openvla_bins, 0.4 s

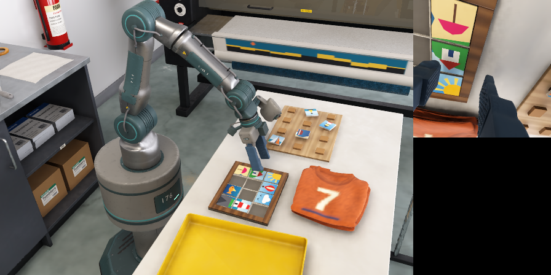R 195 65 1387, 37 78 50, 41 -62 67, 54. Base. Camera 915, -4 -82 -58

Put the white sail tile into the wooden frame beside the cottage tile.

157 76 177 126 141 128 154 128 128 128
